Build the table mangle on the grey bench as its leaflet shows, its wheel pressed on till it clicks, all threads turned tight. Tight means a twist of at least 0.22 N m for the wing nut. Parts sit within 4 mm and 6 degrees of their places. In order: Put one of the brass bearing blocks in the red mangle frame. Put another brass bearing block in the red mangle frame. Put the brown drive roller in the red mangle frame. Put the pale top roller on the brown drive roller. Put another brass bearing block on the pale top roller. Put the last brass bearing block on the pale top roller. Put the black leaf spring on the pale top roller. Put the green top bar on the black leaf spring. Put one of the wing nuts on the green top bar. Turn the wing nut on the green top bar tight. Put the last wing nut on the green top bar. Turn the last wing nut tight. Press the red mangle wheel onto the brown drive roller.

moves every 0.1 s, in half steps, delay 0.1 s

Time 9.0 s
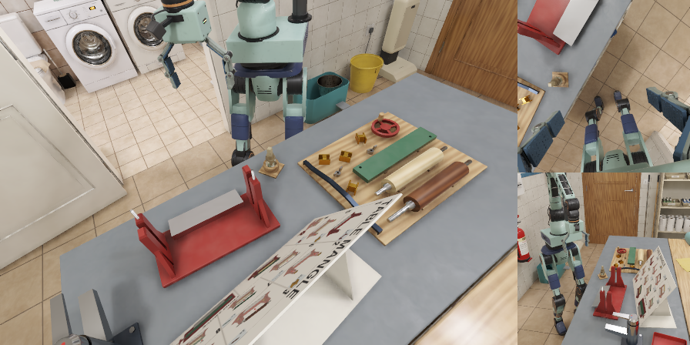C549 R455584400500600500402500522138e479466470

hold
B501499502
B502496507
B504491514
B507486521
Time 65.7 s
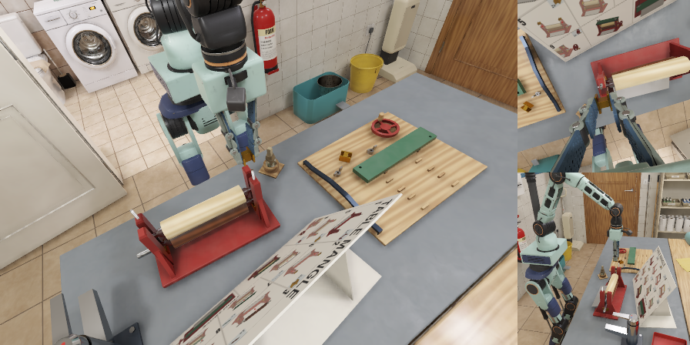C549 R483589343500600500411500455024e448473409

hold
R502524499
R502546499
R501548497
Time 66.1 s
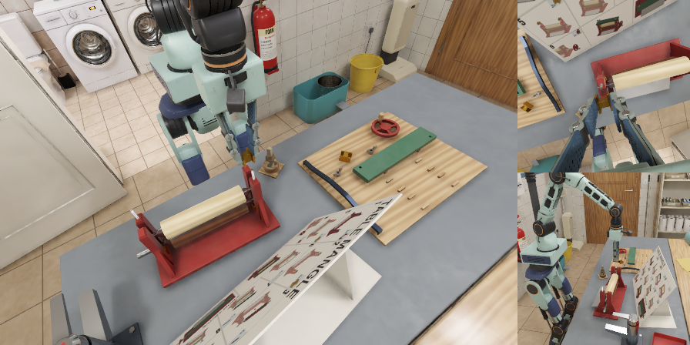C549 R483592343500600501411500455024e449475407

R500536500
R501530502
R502530499
R500540500
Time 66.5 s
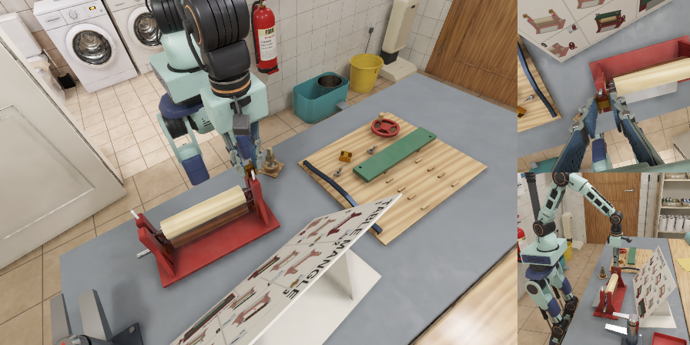C549 R483600342500600501411500455024e450477403

R498548501
R500542500
R500530500
R500516500
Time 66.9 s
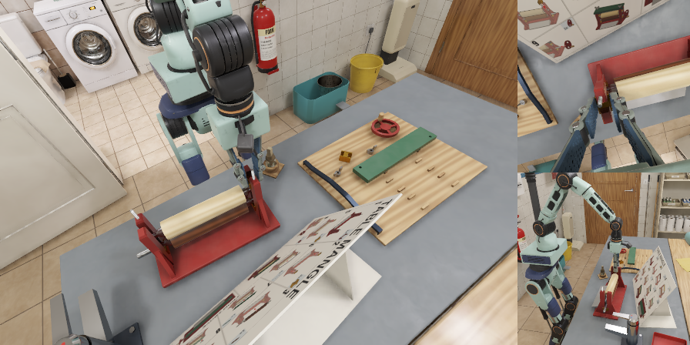C549 R483610342500600501411500455024e452480399

hold
hold
R498500501500500500510
R498500501500500500507
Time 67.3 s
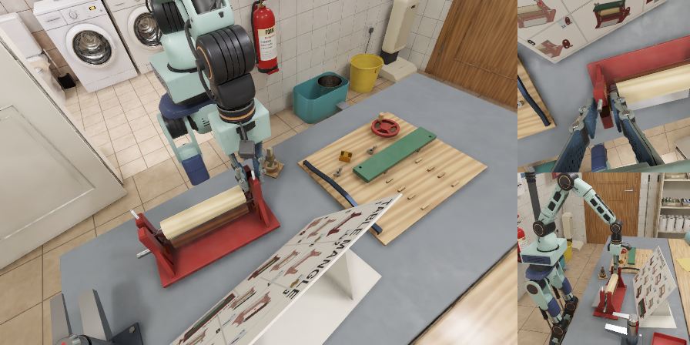C549 R483611342500600500411500455025e452481398

hold
hold
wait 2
R502474499
R502444499
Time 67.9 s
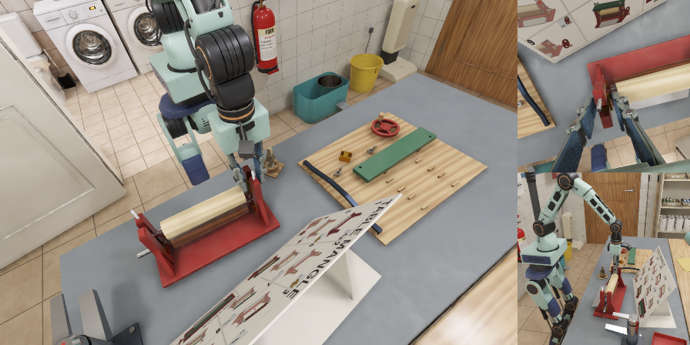C549 R483610343500600501411500455031e452480399

R500418500
R502406504500498500515
R521414514500494500500
R544436526500488500500
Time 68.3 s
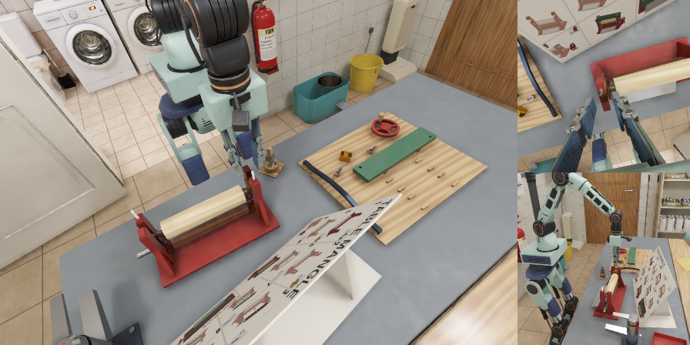C549 R484592343500600500411500454034e449473409

R570472542501480502500
R584504550501476502500
R589522554502474499500
R589530554502474499500
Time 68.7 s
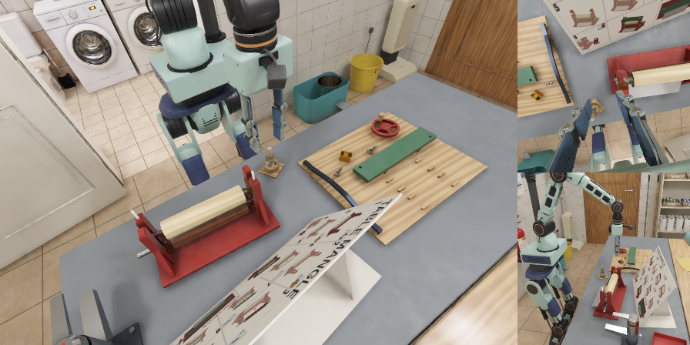C549 R499588352500600500419500441046e454473412

R585538552500476500500
R584544550500478500500
R582550551500478500500
R580552550499476498500
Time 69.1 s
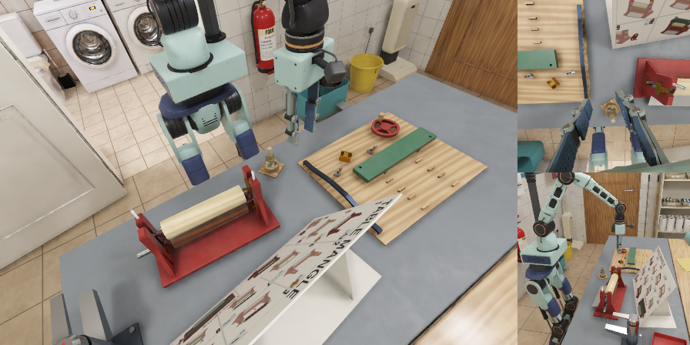C549 R518596364499600500431499427046e464477409

R577552549499476498500
R579552548501478497500
R579554548502478499500e552540483
R576556548500478500500e556544486
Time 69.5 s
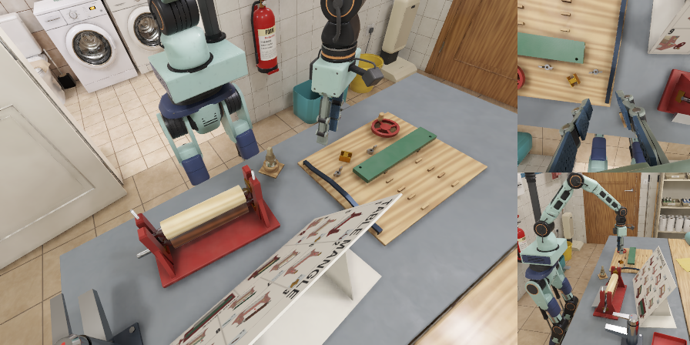C549 R536608375499600500445500416046e476485406

R564560538499482498500
R551562531499486498500
R530554518499492498500
R514540508
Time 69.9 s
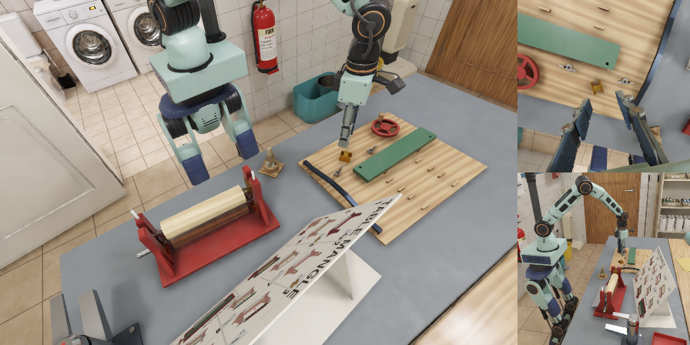C549 R549622383499600500456500410046e487495404

R503520501
hold
hold
hold
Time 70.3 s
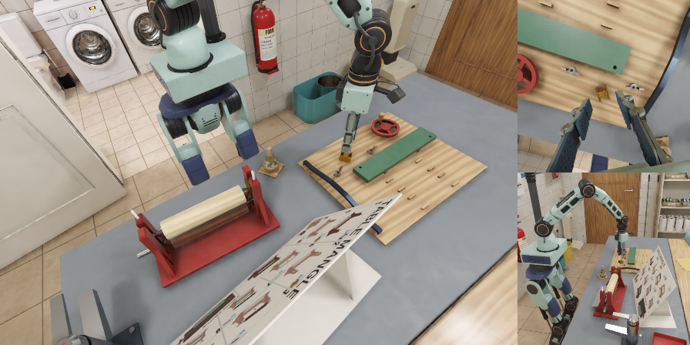C549 R550626383499600500457500410046e488496404

R500516500500500500492
R503532501
R504536503
R501530502
